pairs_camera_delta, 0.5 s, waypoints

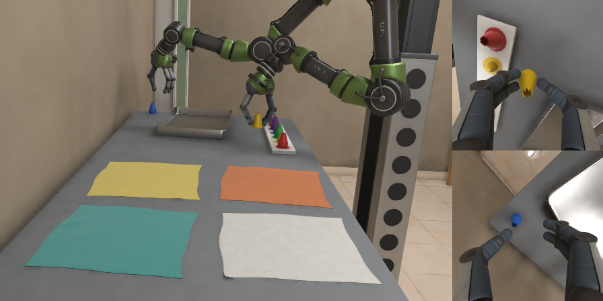R -266 -252 1845, -5 96 27, 82 19 -54, 50, tips 0 -34 145, 12 33 146, -12 33 146. L 101 -96 1451, -5 96 28, -98 0 -20, 25, tips 0 23 145, 12 -19 147, -12 -20 147. Base. Camera 397, 5 -96 -28

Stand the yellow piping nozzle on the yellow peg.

R: position x=+0 y=+0 z=+0 thumb thumb_x=+0 thumb_y=+0 thumb_z=+0 index index_x=+0 index_y=-1 index_z=+0 middle middle_x=+0 middle_y=-1 middle_z=+0 | L: position x=+70 y=+3 z=+20 rotation rx=-0.2 ry=+2.7 rz=+0.4 grip=-15 thumb thumb_x=+0 thumb_y=-3 thumb_z=+0 index index_x=+0 index_y=+2 index_z=-1 middle middle_x=+0 middle_y=+2 middle_z=-1 | base forward=+0 left=+0 turn_left=+0.0
